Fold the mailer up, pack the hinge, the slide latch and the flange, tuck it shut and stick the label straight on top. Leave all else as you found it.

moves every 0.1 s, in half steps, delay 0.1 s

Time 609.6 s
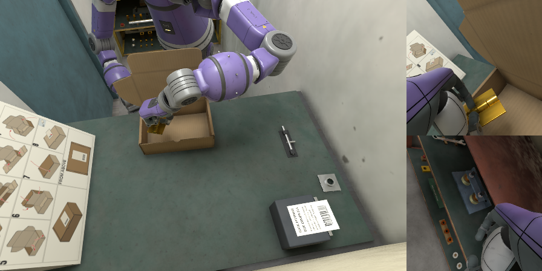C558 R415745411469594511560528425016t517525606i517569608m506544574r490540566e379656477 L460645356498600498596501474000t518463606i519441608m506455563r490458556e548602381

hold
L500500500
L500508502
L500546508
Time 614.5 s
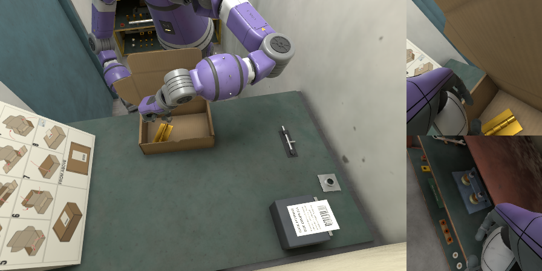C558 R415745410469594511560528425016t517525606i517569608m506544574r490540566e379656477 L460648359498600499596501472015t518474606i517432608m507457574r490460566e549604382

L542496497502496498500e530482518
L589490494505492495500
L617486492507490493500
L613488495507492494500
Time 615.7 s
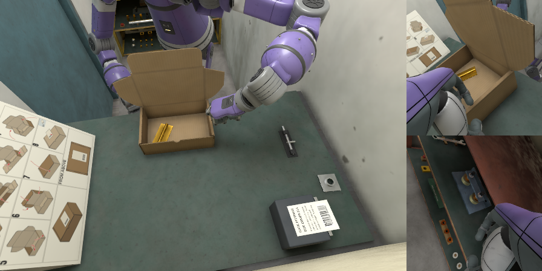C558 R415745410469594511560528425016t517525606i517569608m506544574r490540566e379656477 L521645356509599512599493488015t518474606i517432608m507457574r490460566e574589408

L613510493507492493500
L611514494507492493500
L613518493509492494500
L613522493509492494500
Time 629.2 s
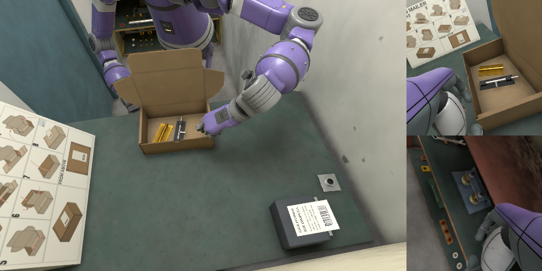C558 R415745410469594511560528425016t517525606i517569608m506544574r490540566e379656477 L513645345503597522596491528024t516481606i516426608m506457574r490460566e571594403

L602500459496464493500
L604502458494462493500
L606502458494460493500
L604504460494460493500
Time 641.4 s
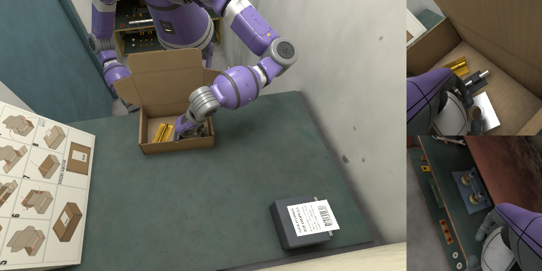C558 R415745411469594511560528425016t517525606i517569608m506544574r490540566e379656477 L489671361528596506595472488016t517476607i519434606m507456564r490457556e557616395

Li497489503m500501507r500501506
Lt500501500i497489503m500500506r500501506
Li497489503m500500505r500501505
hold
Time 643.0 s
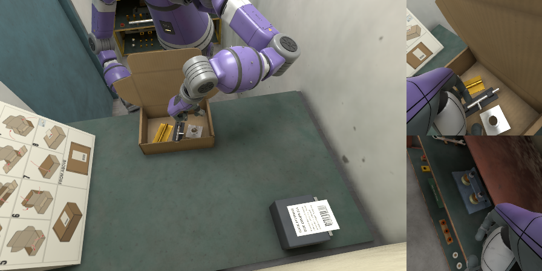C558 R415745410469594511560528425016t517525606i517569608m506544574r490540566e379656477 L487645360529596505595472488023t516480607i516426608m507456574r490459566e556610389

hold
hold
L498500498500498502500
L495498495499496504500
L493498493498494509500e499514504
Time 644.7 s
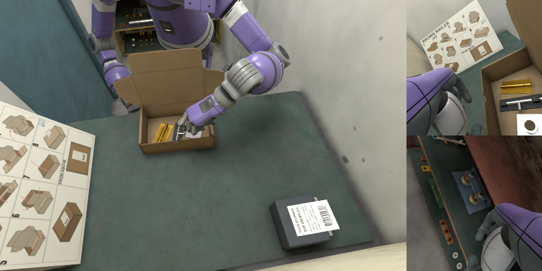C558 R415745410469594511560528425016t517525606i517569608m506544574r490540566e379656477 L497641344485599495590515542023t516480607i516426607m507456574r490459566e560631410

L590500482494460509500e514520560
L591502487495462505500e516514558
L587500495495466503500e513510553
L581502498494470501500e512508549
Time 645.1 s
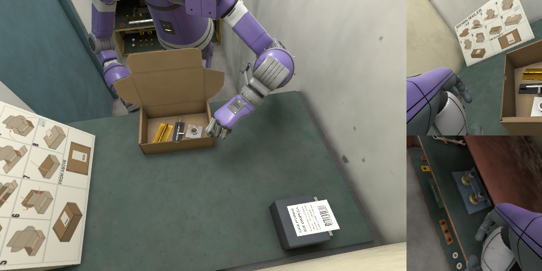C558 R415745411469594511560528425016t517525606i517569608m506544574r490540566e379656477 L515642341482597487575522563023t516480607i516426607m507456574r490459566e562635422

L570498502496474501500e510502541
L556500503498480498500e508500531
L537500503498488498500e506500519
L518500500e504500509
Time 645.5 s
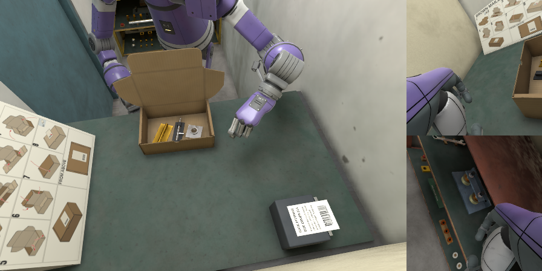C558 R415745411469594511560528425016t517525606i517569608m506544574r490540566e379656477 L527641341484597482565524572023t516480607i516426607m507456574r490459566e564635429

L506500501500498500500
hold
hold
hold
R500496498 L500494500
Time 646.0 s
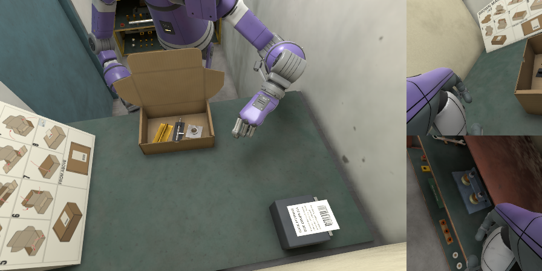C558 R415745410469594511560528425016t517525606i517569608m506544574r490540566e379656477 L528641341484597482564524573023t516480607i516426607m507456574r490459566e564635430

R499482494498500500500e509486506 L500480498498500500500e509474502
R496462491e517468511 L500458498e511450506
R498446490498500500500e521454512 L500444500498500500500e512436508
R499446496e518452511 L500446500e511438506
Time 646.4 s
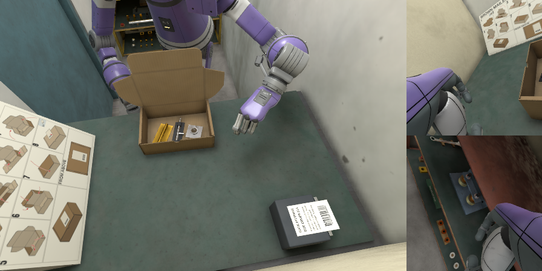C558 R414738409469594510560528425016t517525606i517569608m506544574r490540566e382651478 L528633341483597480564526573023t516480607i516426607m507456574r490459566e566627430

R500452502e517454511 L500454500e509440506
R502466508e520454508 L500468502e508444509
R505488513502500500500e522472508 L500492502502500500500e506462509
R504502511504500499500e515492505 L500506502
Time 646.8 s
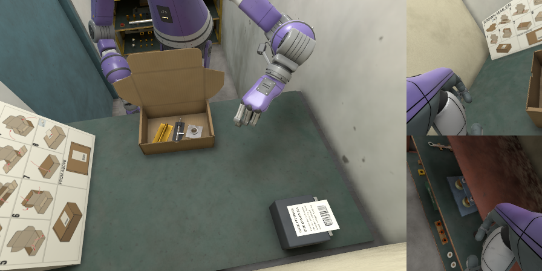C558 R414731409469594510560528425016t517525606i517569608m506544574r490540566e386642480 L528626341484597481564525573023t516480607i516426607m507456574r490459566e568616432

L500508500502500500500
R500498498
hold
hold
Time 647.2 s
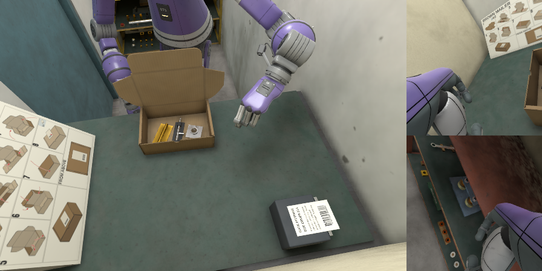C558 R415732411469594511560529426016t517525606i517569608m506544574r490540566e386643481 L528628341484597482564524573023t516480607i516426607m507456574r490459566e568616432

B498497503
B493491511
B487483521
B481475529
B477469536
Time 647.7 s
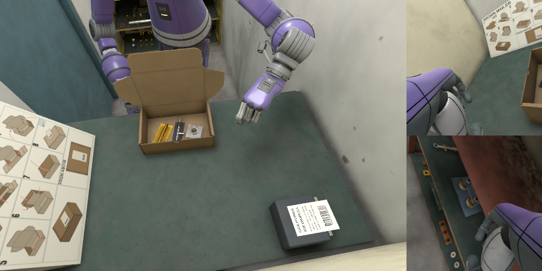C558 R414732413468594510563529428016t517525606i517569608m506544574r490540566e382643483 L530628348484597481561524575023t516480607i516426607m507456574r490459566e566616443

B475466540
B475466541
B477468538
B479471534
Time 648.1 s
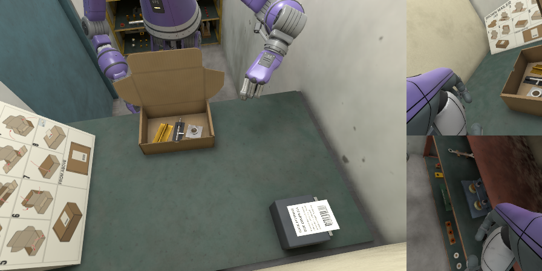C558 R411732422467594506571529435016t517525606i517569608m506544574r490540566e372643487 L534627370487597479552525582023t516480607i516426607m507456574r490459566e559616469

B484478526
B489486517
hold
hold
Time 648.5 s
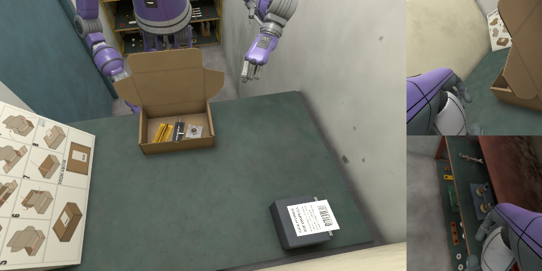C558 R409731427467594504575528440016t517525606i517569608m506544574r490540566e367643489 L534627384488597478547525585023t516480607i516426607m507456574r490459566e555616481

hold
hold
hold
hold
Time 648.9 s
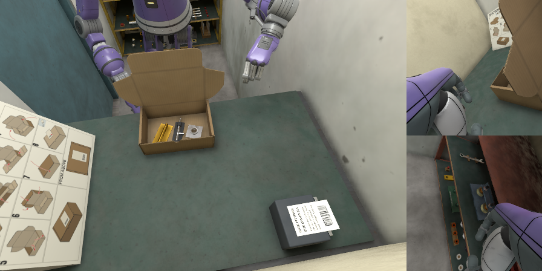C558 R410732427467594504575529440016t517525606i517569608m506544574r490540566e367643489 L535628383488597479547524585023t516480607i516426607m507456574r490459566e555616480

hold
hold
Lt500501501i500499503m500500501
Lt501505509i500492511m499499513r500501506
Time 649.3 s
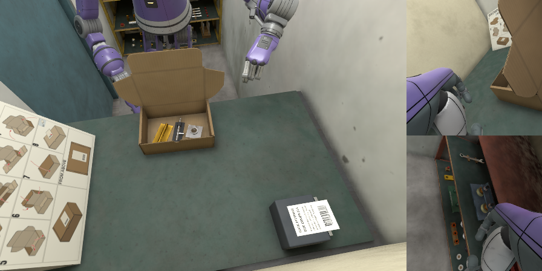C558 R410732427467594504575529440016t517525606i517569608m506544574r490540566e367643489 L535627383488597479547524585023t516480607i516426608m507456574r490459566e555616480

Lt501516516i501479517m498487534r499497529
Lt499527515i503473513m498458547r497469552
Lt501526508i505479505m499446536r496441548
Lt499517501m499452517r498443526
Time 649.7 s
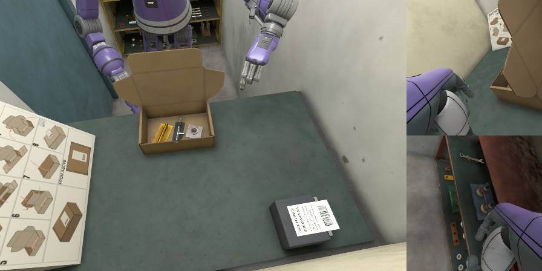C558 R410732427467594504575529440016t517525606i517569608m506544574r490540566e367643489 L535627383488597479547524585080t516505624i519398625m504421623r487434618e555616480

Lt499507498i502497499m500473502r500461504
Lm500488500r501483498
Lt499500500
Li500499500
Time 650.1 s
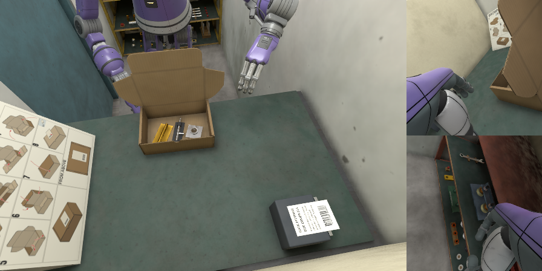C558 R410732427467594504575529440016t517525606i517569608m506544574r490540566e367643489 L535627383488597479547524585096t516512623i521395624m504394626r487394622e555616480

hold
hold
Rt500499502i500501503m500500502
Rt501493510i499509511m499501514r500499506
Rt501480517i501524517m498512535r499503528
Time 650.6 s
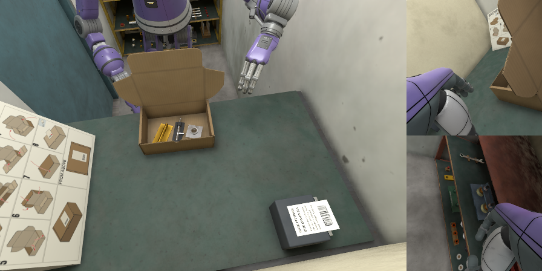C558 R410732427467594504575529440017t517525608i517570610m506544575r490540566e367643489 L535627383488597479547525585096t515512623i521394624m504394626r487393622e555616480

Rt500469514i502532512m498542546r498531551
Rt498471506i504525504m499554535r498559548
Rt498482500i504512499m500547516r499558526
Rt498493499i503504499m500527502r499539504
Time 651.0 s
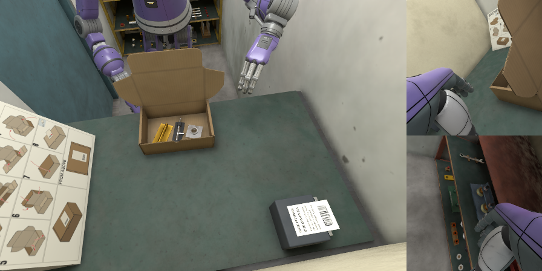C558 R410732427467594504575529440088t517493624i519603625m504588625r488579622e367643489 L535627383488597479547524585096t515512623i521394624m504394626r487393622e555616480

Rt499497500m500512500r500517498
Rt499498500r500508499
hold
hold
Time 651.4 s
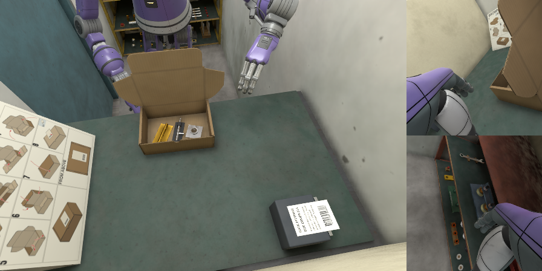C558 R410731427467594504575529440096t515488623i521606624m504606625r488607622e367643489 L535627383488597479547525585096t515512623i521394624m504394626r487393622e555616480

R500492500 L501500504
R499456496499496494500 L500504520
R496414493495490487500 L500508541
R496390489494488483500 L500508551
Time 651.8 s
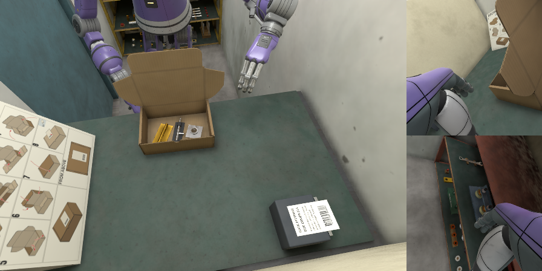C558 R410723426471596502578525442096t515488623i521606624m504606625r488607622e361640490 L535628387488597478547525585096t515512623i521394624m504394626r487393622e554618484

R498386488496488482500 L501508553
R499388484498490482500 L501508553502502500500
R498390480498492482500 L500508551
R500388478496494482500 L498508551
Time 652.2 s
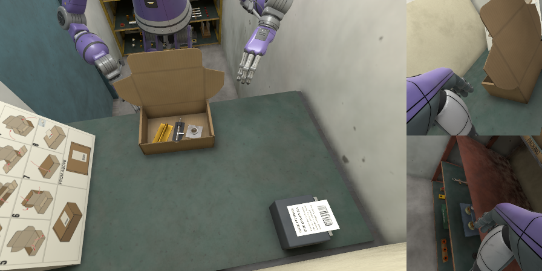C558 R410700423483599497584513447096t515488623i521606624m504606625r488607622e349633489 L535630398488597479547524585096t515512623i521394624m504394626r487393622e551621493

R499386476496494482500 L496510550500504500500
R501390473498496482500 L484512542500510500500
R500400471499500484500 L476512531502516500500
R502434479498500488500 L481508518
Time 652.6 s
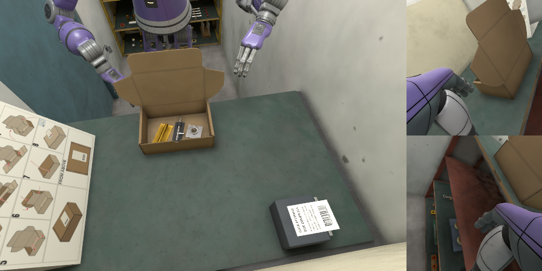C558 R410678417495600494586501449096t515488623i521606624m504606625r488607622e342626486 L533632407487597479553524582096t515512623i521394624m504394626r487393622e547623501

R500476492 L493502506
hold
hold
hold
hold
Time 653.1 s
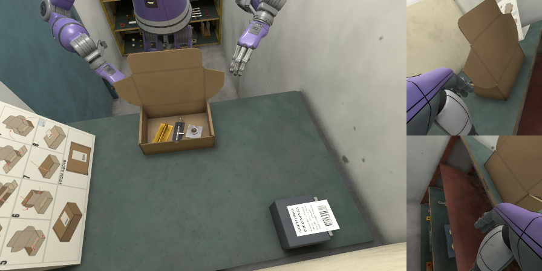C558 R410675416497600493586499450096t515488623i521606624m504606625r488607622e341625485 L532632408487597480554524581096t515512623i521394624m504394626r487393622e547623501

R501458484499502494500 L484504503500510500500
R502416469497504486500 L471508508500518500500
R501396457496506482500 L477506507
R501398455496506482500
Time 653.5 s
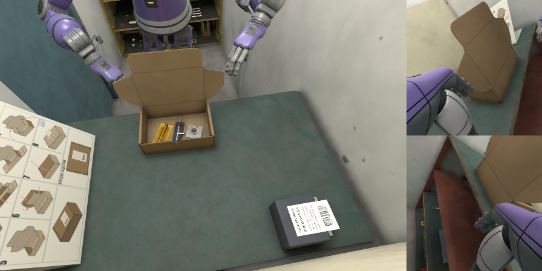C558 R411661411505600491585491447096t515488623i521606624m504606625r488607622e339622482 L528633409485597481560524576096t515512623i521394624m504394626r487393622e547623501

R500400451497508484500
R500402449495512485500
R501402447494514483500
R500410449495512485500
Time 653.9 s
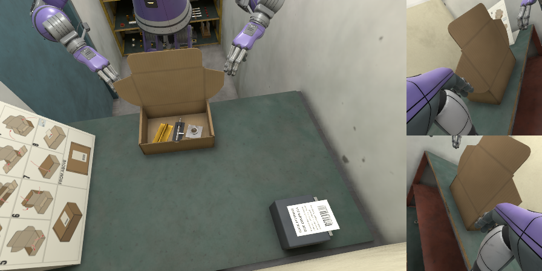C558 R411641400515598487579480442096t515488623i521606624m504606625r488607622e339618474 L528633409485597481560524576096t515512623i521394624m504394626r487393622e547623501

R499440465496508491500
hold
hold
hold
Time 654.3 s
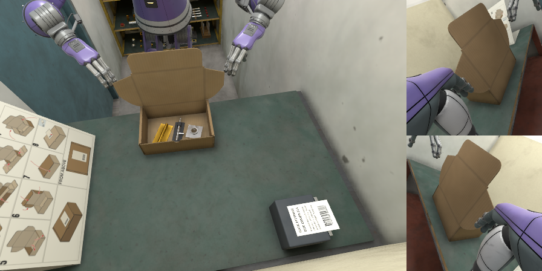C558 R411633396519597485576476439096t515488623i521606624m504606625r488607622e339617471 L528633409485597481560524576096t515512623i521394624m504394626r487393622e547623501

hold
R514496487 L489496486
R528492476 L478492472
R534490468 L474490462
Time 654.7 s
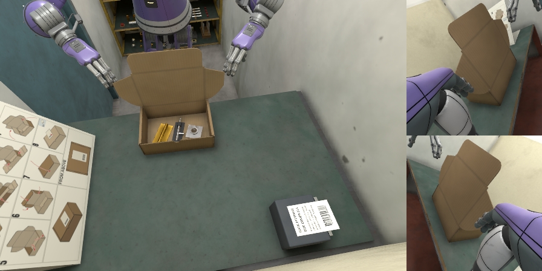C558 R413632394519597485576476439096t515488623i521606624m504606625r488607622e341618467 L525632407485597482560524576096t515512623i521394624m504394626r487393622e549623498

R532492467 L477492460
R525496464500498500500 L485494458498502500500
R518500460500496500500 L493498456498504500500
R516502456500490500500 L497502454498510500500
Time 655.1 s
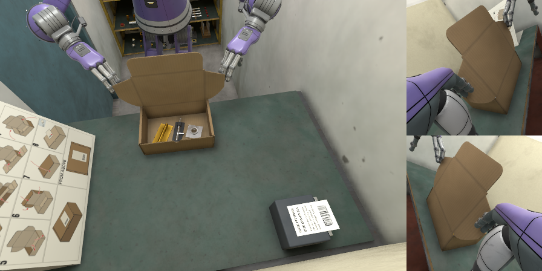C558 R419632386519597486577476440096t515488623i521606624m504606625r487607622e347618459 L522631398485597481561524575096t515512623i521394624m504394626r487393622e552621490

R516502456500484500500 L495504454500516500500
R516502456500476500500m499502500 L497504454500522502500m499499499
R516504456500470498500 L497504454500528502500m499497499
R517502456498464498500m499505499r503505498 L496502452500536500500m499495499r503496499
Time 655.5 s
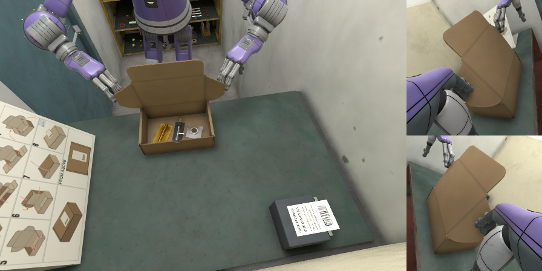C558 R421632377521597489585476452096t515488623i521606624m504602626r485604623e353616451 L522632389482597484571524566096t515512623i521394624m504398626r485396622e555616479

R520500459498464500500m499506499 L493500455500538500500m499494499
R525498460498462500500m499506498r504504498 L487500456498538500500m499494499r504497499
R529498463500462500500m499506498r504503499 L483498458498538500500r504498499
R534492468500464500500 L478494462498534500500m499494499
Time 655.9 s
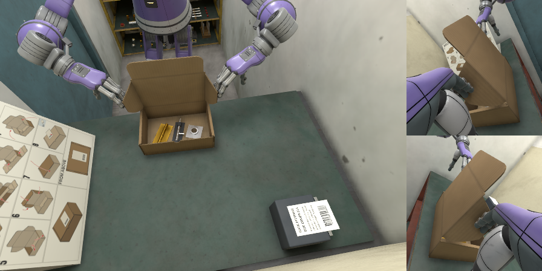C558 R425632369523597494594476475096t515488623i521606624m504605625r488609621e362611439 L519632380478597489586524545096t515512623i521394624m503395626r489392621e554611463

R534488475500470500500m499506499r500499501 L475488466500528500500r499501500
R523488485498480500500r499498501 L481490479500518500500m500495498
R511494494r498498501 L492494491
Ri500503499m500502500 Li500497499m500498499
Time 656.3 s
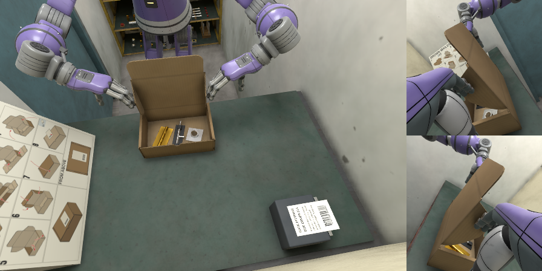C558 R430631366524597498597476489096t515488623i521603625m503609625r488608621e370606433 L516631375477597492591524533096t515512623i521397625m503392625r488393621e551610454

Ri500504499m501501500
Rm501500500 L498500500500500500500i501496499m501499500
Ri500504498m501499500 Lm501500500
R496498501t500502501i500497501m501495501r500497500 L500500502502498500500t500498501i500502501m501504501r500504500
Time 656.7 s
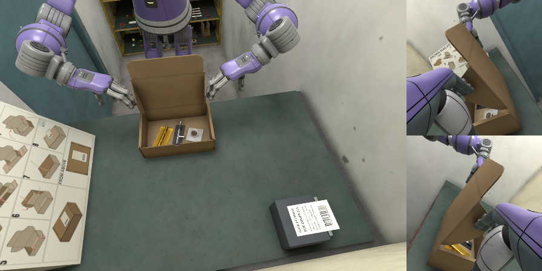C558 R430631366523597497597476489096t515488623i521603625m504609625r487607622e370606433 L516631375477597492591524533096t515512623i521396625m504391624r488393621e551610454

R475488505t500508501i500491500m500489500r500491500 L504496509508482498500t500492501i500509500m500511501r500509500
R451474510500502498500t500512501i500490500m500487500r500488500 L508494519514462497500t500488501i500511500m500514500r500513500
R450458516499510496500t500514501i500491499m500489500r500489500 L507492523518452498500t500487501i500511500m500512500r500513500
R468444523499516494500i500491499m500488500r500488500 L505490524520452500500i500510500m500512500r500513500
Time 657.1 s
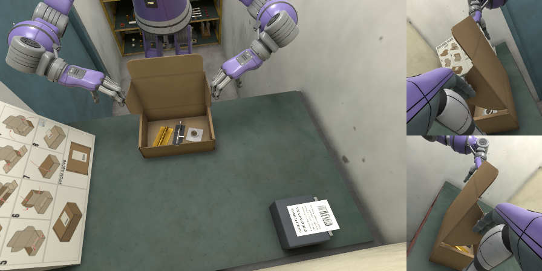C558 R423626367525597496596475487080t515499625i521592625m504595625r487595622e364605435 L517630379480598496582519553079t515501625i521408625m504405625r488406621e555609460

R495438527498522492500i500489500m500488500r500488500 L504490520520452500500i500512500m500512500r500513500
R518436527498528492500t500502498i500487500m500488500r500488500 L504492518519452502500t499497498i500511500m500512500r500512500
R530438529496530491500t500507499i500494500m500489500r500489500 L501494516519452504500t500492499i500505500m500511500r500505500
R530438529496528491500t500510500i500495500m500495500r500495500 L499494515520452506500t500490500i500505500m500505500r500505500
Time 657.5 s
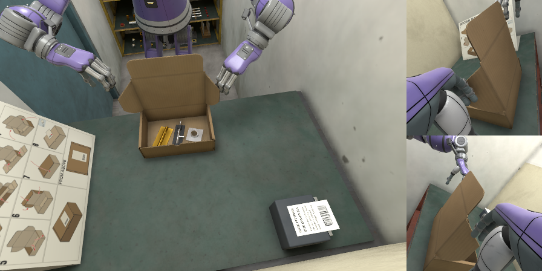C558 R425613373528595489590470470059t515506624i521579625m504581625r487580622e357607440 L518628383479598503559511580058t515494624i521421626m504420625r488420621e559606468

R530438529496528491500t500511500m500496500r500496500 L497494513518452509500t500489500m500504500
R532436528498530490500t500504500i500495500 L497494513518452511500t500496500i500505500
R532438528498530490500i500499500m500498500 L496494511517452513500t500500499i500501500m500501500e499508516
R532438528496530489500t500501500i500499500 L496494511517452513500t500501500e497512513
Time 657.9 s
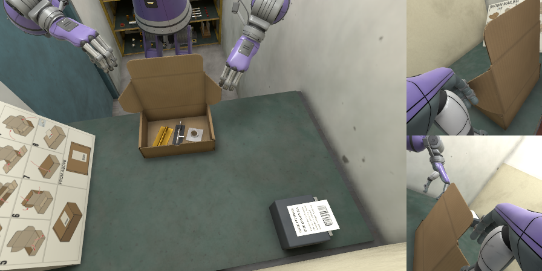C558 R431600378531593480580463453047t515515624i521575625m504577625r487577622e355606441 L517626385471595507528502596046t515485624i521425626m504424625r488423621e560606472

R542448524496530491500t500509499i500497499m500497499 L496494509515454513500t500492499i500503499m500502499
R553458520494530491500t500502500i500501500m500499500 L495494507513454516500t500498500i500499500m499500500
R568474513494530491500t500501500m500501500 L495496507512452518500t500496500i500501500m500501500
R575490507494530493500 L495496507510452518500t500501501i500498501m500499501
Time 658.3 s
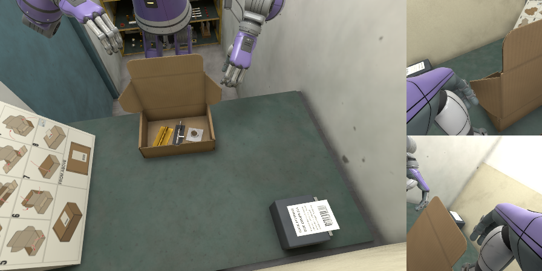C558 R442591382532590470566456439042t515518624i521575625m504575625r487577622e360606438 L515625387459591504495494600042t515482624i521425625m504424625r488423621e559609475

R577498505493528493500t500499500m500501500 L493496506508452519500i500499500
R574502503493526493500 L493496504506452519500t500501500
R576504503493526493500e569504478 L493498504504452522500
R574506501493526495500e558488476 L495496503502454522500
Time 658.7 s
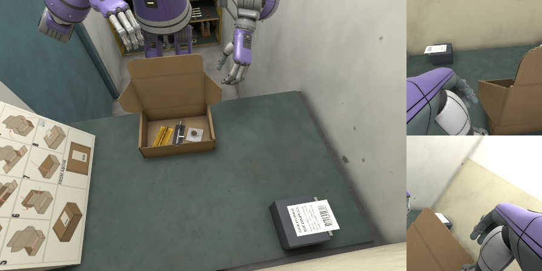C558 R457591382529587460551451429044t515517624i521576625m504577625r487577622e374608433 L514624388447584492464486592043t515482624i521424625m504424626r488423621e556614477

R565518497493522495500e550494486 L496496501500454520500
R549532492495516497500 L494498501498456519500
R527528492498510498500 L494500501498470513500
R509512496
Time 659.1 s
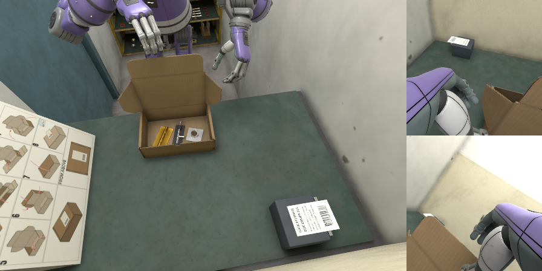C558 R467595380525585454541447425044t515517624i521576625m504577625r487577622e383609431 L513623387441577475441480578044t515483624i521424625m504424626r488423621e552620479

hold
hold
R503502477502500502500
R507502454505500503500
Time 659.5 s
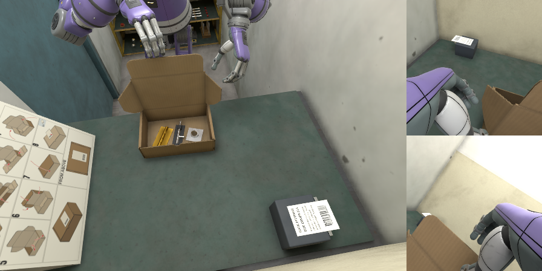C558 R468596379525585454541448425044t515517624i521576625m504577625r487577622e383609431 L512623387441577475441480578044t515483624i521424625m504424626r488423621e552620479

R508502439507498503500
R508504439507498503500
R506506442507500505500
R508508441509500506500
